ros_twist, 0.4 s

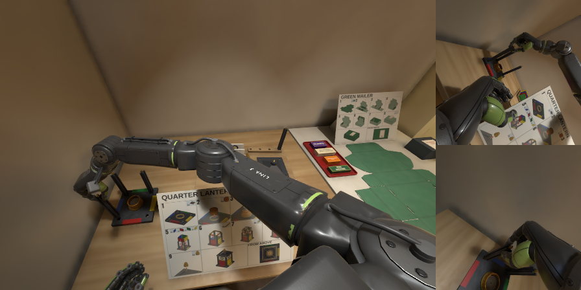R 540 185 176, 0 1 -100, 30 95 1, 1, tips 15 36 124, 16 59 125, 7 45 62, -10 43 56, -22 41 51. L 273 101 151, 42 -90 8, -88 -39 26, 26, tips 15 -27 124, 21 -67 125, 4 -67 126, -12 -68 122, -27 -70 109. Base. Camera 96 -36 680, 67 -34 -66, -45 -89 0

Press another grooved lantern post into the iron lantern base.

right_twist: {linear: {x: -0.002, y: -0.001, z: -0.001}, angular: {x: 0.02, y: 0.00, z: -0.06}}
right_gripper: {position: 0.000}
right_thumb: {thumb_x: 0.000, thumb_y: 0.000, thumb_z: 0.000}
right_index: {index_x: 0.000, index_y: 0.000, index_z: 0.000}
right_middle: {middle_x: 0.000, middle_y: 0.000, middle_z: 0.000}
right_ring: {ring_x: 0.000, ring_y: 0.000, ring_z: 0.000}
right_little: {little_x: 0.000, little_y: 0.000, little_z: 0.000}
left_twist: {linear: {x: 0.000, y: 0.000, z: 0.000}, angular: {x: 0.00, y: 0.00, z: 0.00}}
left_gripper: {position: 0.025}
left_thumb: {thumb_x: 0.000, thumb_y: 0.000, thumb_z: 0.000}
left_index: {index_x: 0.000, index_y: 0.000, index_z: 0.000}
left_middle: {middle_x: 0.000, middle_y: 0.000, middle_z: 0.000}
left_ring: {ring_x: 0.000, ring_y: 0.000, ring_z: 0.000}
left_little: {little_x: 0.000, little_y: 0.000, little_z: 0.000}
cmd_vel: {linear: {x: 0.000, y: 0.000}, angular: {z: 0.000}}
